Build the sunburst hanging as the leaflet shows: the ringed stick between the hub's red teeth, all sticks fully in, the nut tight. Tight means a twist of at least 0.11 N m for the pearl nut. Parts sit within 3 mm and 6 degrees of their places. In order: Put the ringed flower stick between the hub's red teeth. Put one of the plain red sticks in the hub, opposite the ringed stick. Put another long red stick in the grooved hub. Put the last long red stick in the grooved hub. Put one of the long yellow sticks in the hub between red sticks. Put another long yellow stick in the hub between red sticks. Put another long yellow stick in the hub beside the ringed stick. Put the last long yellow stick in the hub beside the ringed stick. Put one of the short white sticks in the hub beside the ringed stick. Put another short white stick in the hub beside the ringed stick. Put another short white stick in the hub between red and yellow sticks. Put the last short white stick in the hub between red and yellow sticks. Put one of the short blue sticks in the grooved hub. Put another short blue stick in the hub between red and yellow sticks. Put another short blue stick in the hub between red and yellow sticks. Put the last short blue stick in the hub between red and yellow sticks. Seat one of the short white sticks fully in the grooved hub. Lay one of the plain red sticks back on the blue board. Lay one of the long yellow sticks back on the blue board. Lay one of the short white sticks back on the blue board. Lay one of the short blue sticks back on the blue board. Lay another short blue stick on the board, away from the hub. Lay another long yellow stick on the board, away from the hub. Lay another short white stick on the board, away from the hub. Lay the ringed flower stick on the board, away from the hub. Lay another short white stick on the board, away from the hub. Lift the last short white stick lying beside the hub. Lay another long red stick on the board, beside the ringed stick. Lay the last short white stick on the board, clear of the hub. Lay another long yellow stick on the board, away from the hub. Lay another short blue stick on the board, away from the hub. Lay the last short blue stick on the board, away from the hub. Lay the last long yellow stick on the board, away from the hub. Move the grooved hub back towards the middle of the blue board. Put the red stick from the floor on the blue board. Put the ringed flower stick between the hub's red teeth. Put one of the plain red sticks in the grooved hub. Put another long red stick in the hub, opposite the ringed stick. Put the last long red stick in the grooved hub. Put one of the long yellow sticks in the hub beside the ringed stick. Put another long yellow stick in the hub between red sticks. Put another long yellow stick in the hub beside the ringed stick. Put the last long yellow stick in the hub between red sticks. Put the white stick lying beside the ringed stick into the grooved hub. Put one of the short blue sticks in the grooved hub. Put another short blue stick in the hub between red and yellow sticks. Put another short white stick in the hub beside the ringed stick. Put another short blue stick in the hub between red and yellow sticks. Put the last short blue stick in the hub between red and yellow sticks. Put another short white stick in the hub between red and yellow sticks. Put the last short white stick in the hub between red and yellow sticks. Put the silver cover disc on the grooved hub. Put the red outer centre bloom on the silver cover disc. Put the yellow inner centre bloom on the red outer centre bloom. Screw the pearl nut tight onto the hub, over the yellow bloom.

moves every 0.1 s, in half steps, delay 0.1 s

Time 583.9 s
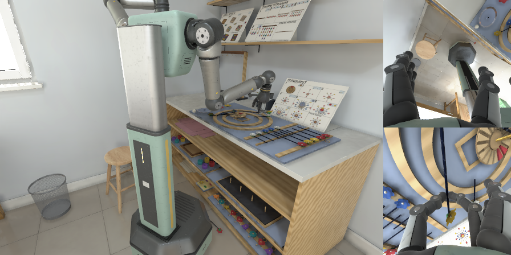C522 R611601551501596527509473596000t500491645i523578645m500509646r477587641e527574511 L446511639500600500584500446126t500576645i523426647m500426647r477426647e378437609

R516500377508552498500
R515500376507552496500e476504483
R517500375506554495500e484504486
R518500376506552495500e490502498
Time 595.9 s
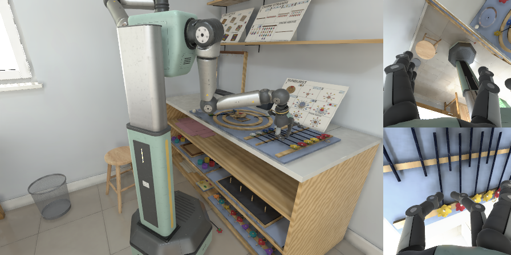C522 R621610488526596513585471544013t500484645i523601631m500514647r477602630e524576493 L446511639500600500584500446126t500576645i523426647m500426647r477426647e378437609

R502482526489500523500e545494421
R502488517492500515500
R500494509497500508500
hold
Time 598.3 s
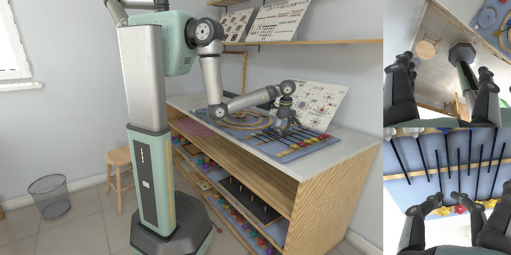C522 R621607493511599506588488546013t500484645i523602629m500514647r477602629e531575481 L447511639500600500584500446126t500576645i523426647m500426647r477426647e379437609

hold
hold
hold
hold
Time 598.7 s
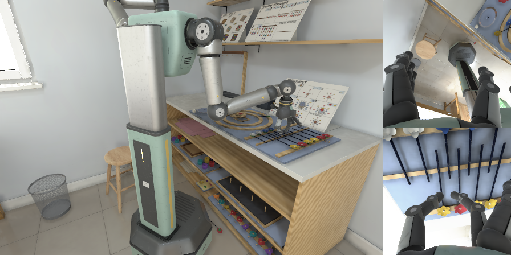C522 R621607493511599506588488546013t500484645i523602629m500514647r477602629e531575481 L447511639500600500584500446126t500576645i523426647m500426647r477426647e379437609

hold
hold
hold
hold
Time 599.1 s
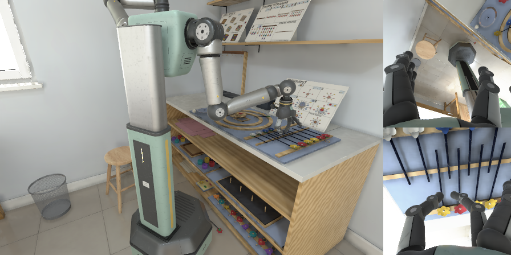C522 R621607493511599506588488546013t500484645i523602629m500514647r477602629e531575481 L447511639500600500584500446126t500576645i523426647m500426647r477426647e379437609

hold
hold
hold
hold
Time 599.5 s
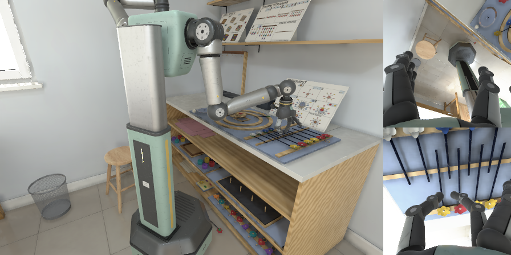C522 R621607493511599506588488546013t500484645i523602629m500514647r477602629e531575481 L447511639500600500584500446126t500576645i523426647m500426647r477426647e379437609

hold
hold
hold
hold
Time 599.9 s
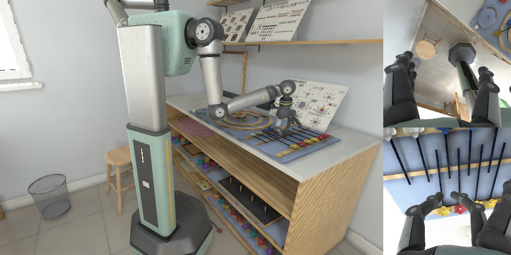C522 R621607493511599506588488546013t500484645i523602629m500514647r477602629e531575481 L447511639500600500584500446126t500576645i523426647m500426647r477426647e379437609

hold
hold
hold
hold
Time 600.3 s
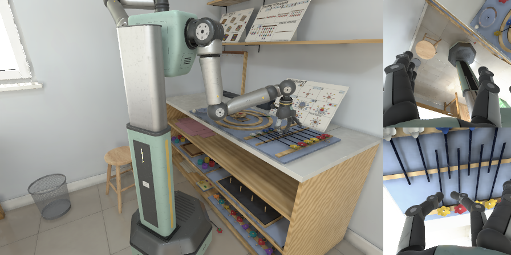C522 R621607493511599506588488546013t500484645i523602629m500514647r477602629e531575481 L447511639500600500584500446126t500576645i523426647m500426647r477426647e379437609

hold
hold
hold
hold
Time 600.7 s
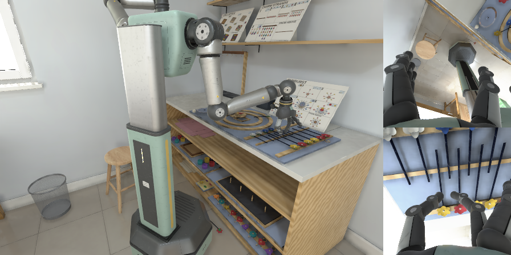C522 R621607493511599506588488546013t500484645i523602629m500514647r477602629e531575481 L447511639500600500584500446126t500576645i523426647m500426647r477426647e379437609

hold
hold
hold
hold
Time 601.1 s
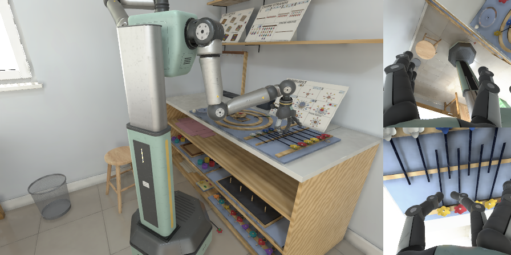C522 R621607493511599506588488546013t500484645i523602629m500514647r477602629e531575481 L447511639500600500584500446126t500576645i523426647m500426647r477426647e379437609

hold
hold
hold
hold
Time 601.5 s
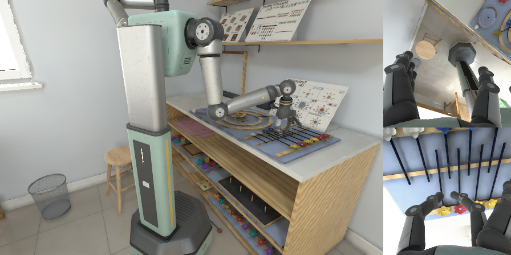C522 R621607493511599506588488546013t500484645i523602629m500514647r477602629e531575481 L447511639500600500584500446126t500576645i523426647m500426647r477426647e379437609

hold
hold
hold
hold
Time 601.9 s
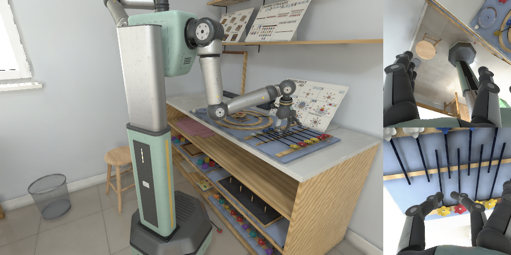C522 R621607493511599506588488546013t500484645i523602629m500514647r477602629e531575481 L447511639500600500584500446126t500576645i523426647m500426647r477426647e379437609

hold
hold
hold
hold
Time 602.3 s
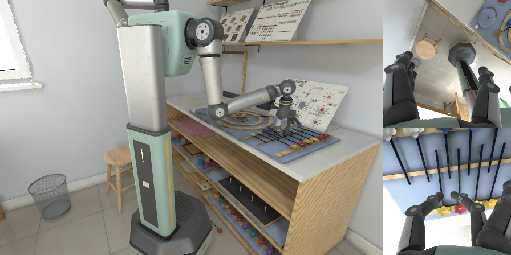C522 R621607493511599506588488546013t500484645i523602629m500514647r477602629e531575481 L447511639500600500584500446126t500576645i523426647m500426647r477426647e379437609

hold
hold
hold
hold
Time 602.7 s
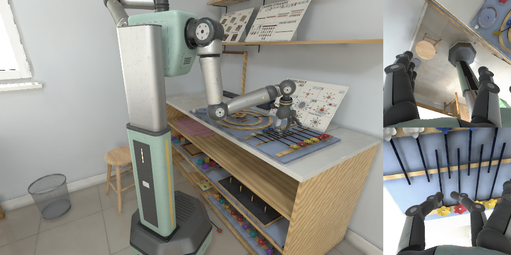C522 R621607493511599506588488546013t500484645i523602629m500514647r477602629e531575481 L447511639500600500584500446126t500576645i523426647m500426647r477426647e379437609

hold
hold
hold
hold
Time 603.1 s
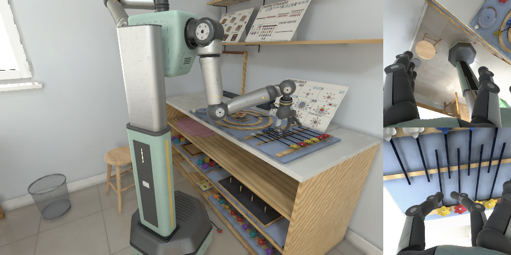C522 R621607493511599506588488546013t500484645i523602629m500514647r477602629e531575481 L447511639500600500584500446126t500576645i523426647m500426647r477426647e379437609

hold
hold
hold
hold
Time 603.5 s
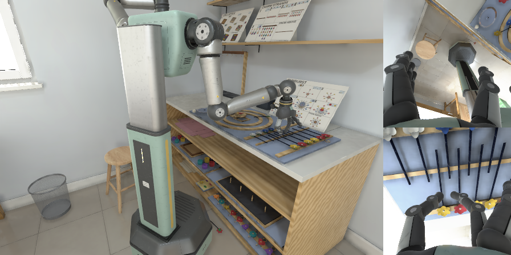C522 R621607493511599506588488546013t500484645i523602629m500514647r477602629e531575481 L447511639500600500584500446126t500576645i523426647m500426647r477426647e379437609

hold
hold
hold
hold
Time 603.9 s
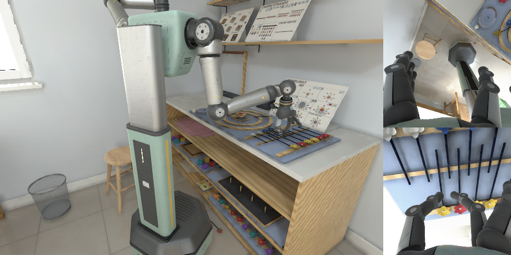C522 R621607493511599506588488546013t500484645i523602629m500514647r477602629e531575481 L447511639500600500584500446126t500576645i523426647m500426647r477426647e379437609

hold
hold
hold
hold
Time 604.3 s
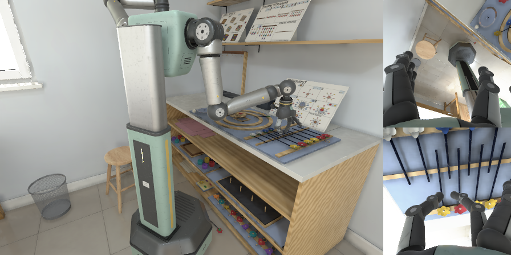C522 R621607493511599506588488546013t500484645i523602629m500514647r477602629e531575481 L447511639500600500584500446126t500576645i523426647m500426647r477426647e379437609

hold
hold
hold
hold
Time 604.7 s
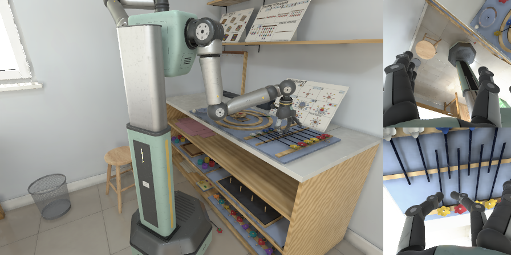C522 R621607493511599506588488546013t500484645i523602629m500514647r477602629e531575481 L447511639500600500584500446126t500576645i523426647m500426647r477426647e379437609

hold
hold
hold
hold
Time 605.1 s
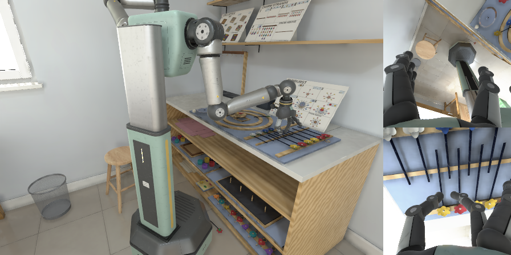C522 R621607493511599506588488546013t500484645i523602629m500514647r477602629e531575481 L447511639500600500584500446126t500576645i523426647m500426647r477426647e379437609

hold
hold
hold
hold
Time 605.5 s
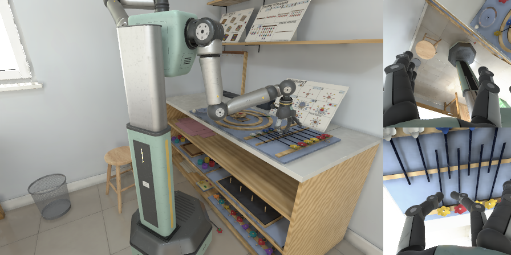C522 R621607493511599506588488546013t500484645i523602629m500514647r477602629e531575481 L447511639500600500584500446126t500576645i523426647m500426647r477426647e379437609

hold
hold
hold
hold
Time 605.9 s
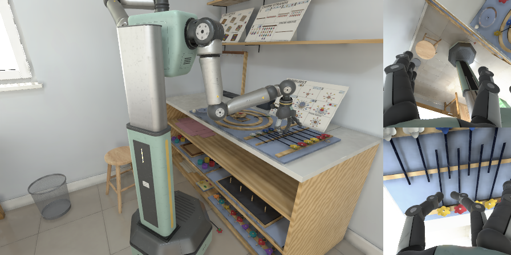C522 R621607493511599506588488546013t500484645i523602629m500514647r477602629e531575481 L447511639500600500584500446126t500576645i523426647m500426647r477426647e379437609

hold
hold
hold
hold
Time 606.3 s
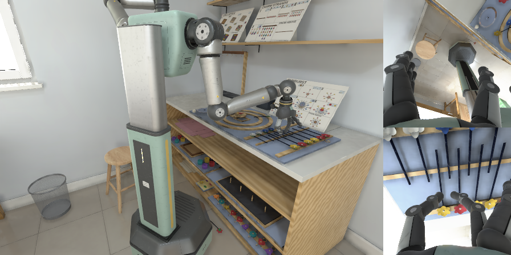C522 R621607493511599506588488546013t500484645i523602629m500514647r477602629e531575481 L447511639500600500584500446126t500576645i523426647m500426647r477426647e379437609

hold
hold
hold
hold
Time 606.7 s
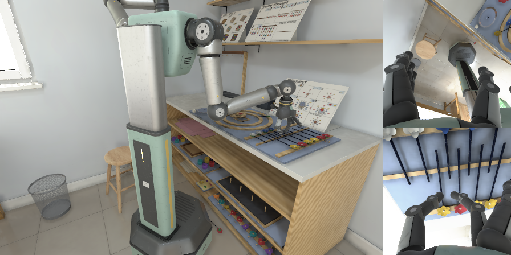C522 R621607493511599506588488546013t500484645i523602629m500514647r477602629e531575481 L447511639500600500584500446126t500576645i523426647m500426647r477426647e379437609

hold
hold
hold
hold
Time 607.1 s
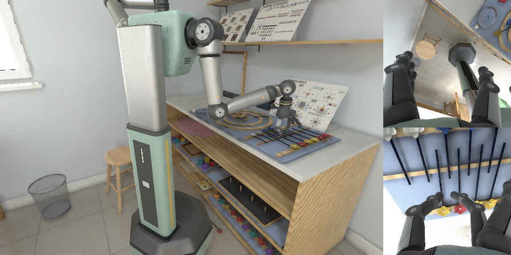C522 R621607493511599506588488546013t500484645i523602629m500514647r477602629e531575481 L447511639500600500584500446126t500576645i523426647m500426647r477426647e379437609

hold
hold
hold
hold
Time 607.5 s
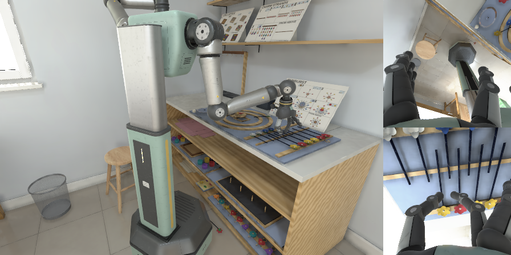C522 R621607493511599506588488546013t500484645i523602629m500514647r477602629e531575481 L447511639500600500584500446126t500576645i523426647m500426647r477426647e379437609

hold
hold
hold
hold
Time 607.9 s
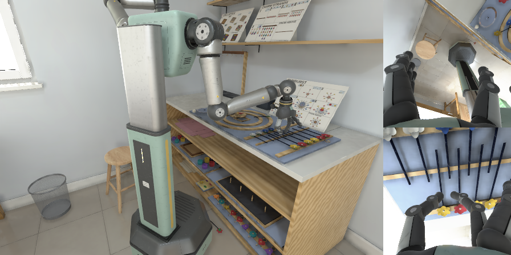C522 R621607493511599506588488546013t500484645i523602629m500514647r477602629e531575481 L447511639500600500584500446126t500576645i523426647m500426647r477426647e379437609

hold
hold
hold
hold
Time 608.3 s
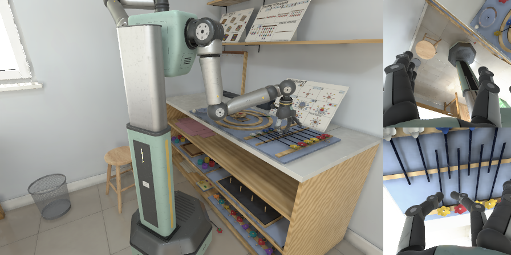C522 R621607493511599506588488546013t500484645i523602629m500514647r477602629e531575481 L447511639500600500584500446126t500576645i523426647m500426647r477426647e379437609

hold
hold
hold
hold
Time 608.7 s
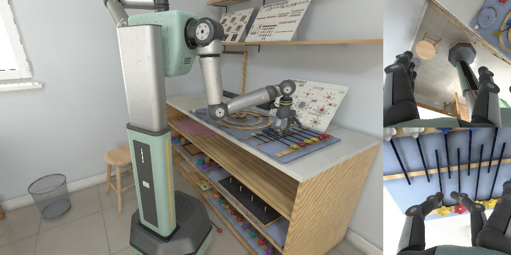C522 R621607493511599506588488546013t500484645i523602629m500514647r477602629e531575481 L447511639500600500584500446126t500576645i523426647m500426647r477426647e379437609

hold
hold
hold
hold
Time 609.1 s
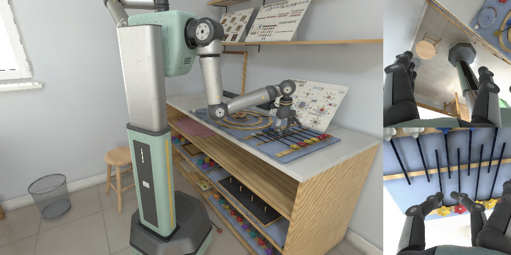C522 R621607493511599506588488546013t500484645i523602629m500514647r477602629e531575481 L447511639500600500584500446126t500576645i523426647m500426647r477426647e379437609

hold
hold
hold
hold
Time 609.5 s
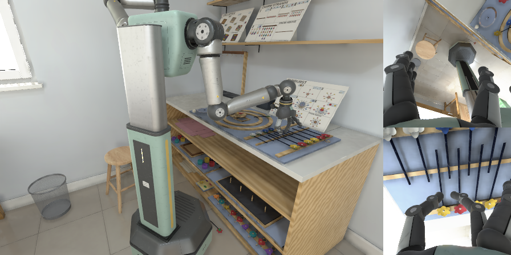C522 R621607493511599506588488546013t500484645i523602629m500514647r477602629e531575481 L447511639500600500584500446126t500576645i523426647m500426647r477426647e379437609

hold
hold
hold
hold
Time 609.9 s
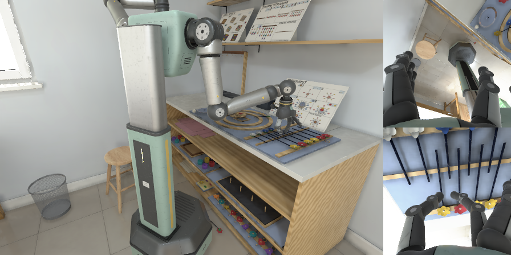C522 R621607493511599506588488546013t500484645i523602629m500514647r477602629e531575481 L447511639500600500584500446126t500576645i523426647m500426647r477426647e379437609

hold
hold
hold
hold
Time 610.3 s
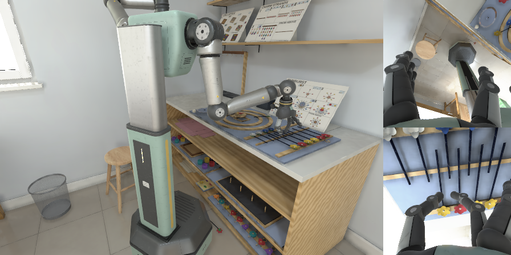C522 R621607493511599506588488546013t500484645i523602629m500514647r477602629e531575481 L447511639500600500584500446126t500576645i523426647m500426647r477426647e379437609

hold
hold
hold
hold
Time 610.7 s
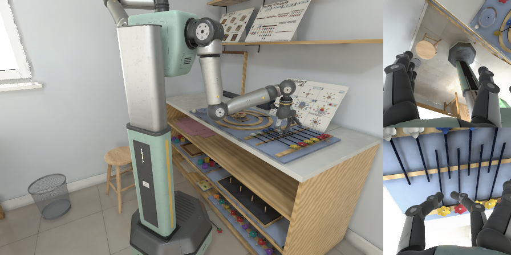C522 R621607493511599506588488546013t500484645i523602629m500514647r477602629e531575481 L447511639500600500584500446126t500576645i523426647m500426647r477426647e379437609

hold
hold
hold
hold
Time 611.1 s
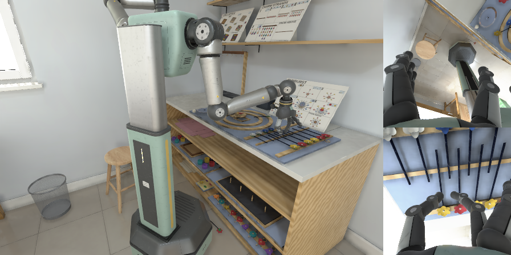C522 R621607493511599506588488546013t500484645i523602629m500514647r477602629e531575481 L447511639500600500584500446126t500576645i523426647m500426647r477426647e379437609

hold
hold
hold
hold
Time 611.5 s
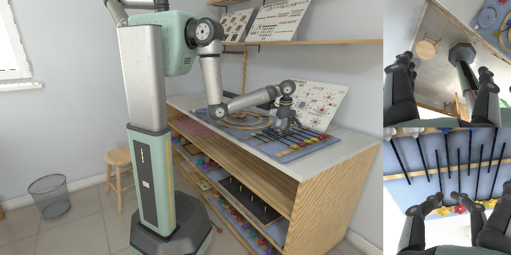C522 R621607493511599506588488546013t500484645i523602629m500514647r477602629e531575481 L447511639500600500584500446126t500576645i523426647m500426647r477426647e379437609

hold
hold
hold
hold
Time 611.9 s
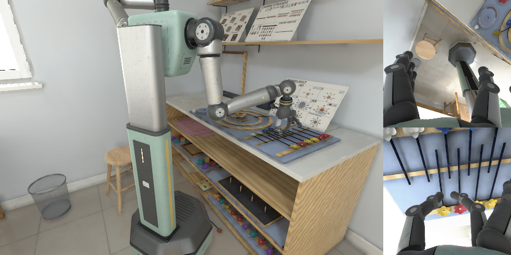C522 R621607493511599506588488546013t500484645i523602629m500514647r477602629e531575481 L447511639500600500584500446126t500576645i523426647m500426647r477426647e379437609

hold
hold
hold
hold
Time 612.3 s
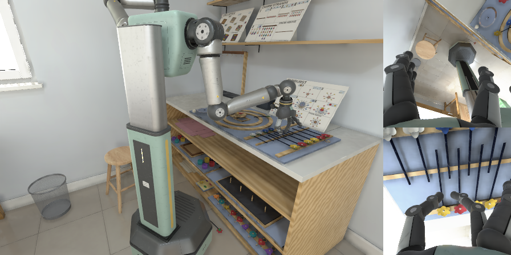C522 R621607493511599506588488546013t500484645i523602629m500514647r477602629e531575481 L447511639500600500584500446126t500576645i523426647m500426647r477426647e379437609

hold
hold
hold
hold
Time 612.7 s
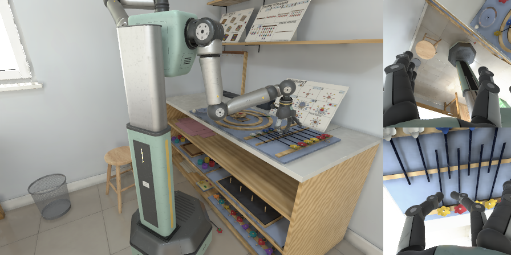C522 R621607493511599506588488546013t500484645i523602629m500514647r477602629e531575481 L447511639500600500584500446126t500576645i523426647m500426647r477426647e379437609

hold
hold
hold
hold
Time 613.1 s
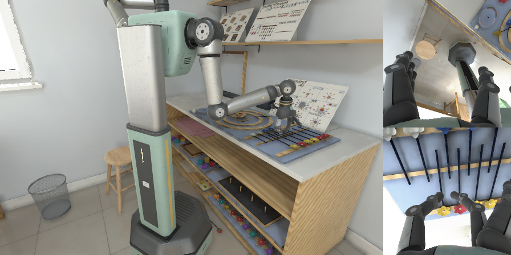C522 R621607493511599506588488546013t500484645i523602629m500514647r477602629e531575481 L447511639500600500584500446126t500576645i523426647m500426647r477426647e379437609

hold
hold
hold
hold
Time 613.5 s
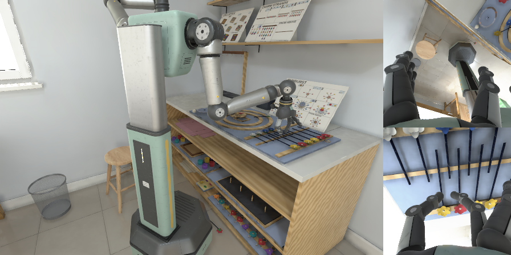C522 R621607493511599506588488546013t500484645i523602629m500514647r477602629e531575481 L447511639500600500584500446126t500576645i523426647m500426647r477426647e379437609

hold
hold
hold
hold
